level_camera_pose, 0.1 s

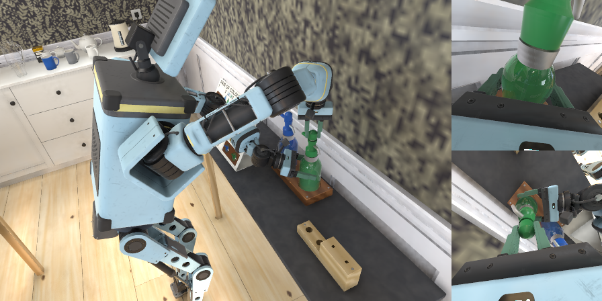R 242 660 917, 0 100 0, -98 0 18, 30. L 252 826 914, 95 25 -20, -21 2 -98, 84. Base. Camera 941, -7 61 79, 99 11 0
R561665479500600500402500518030 L563706479595525480479502402084 B500500500

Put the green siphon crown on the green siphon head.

R560666479500600500402500519000 L563706478595525480479502402074
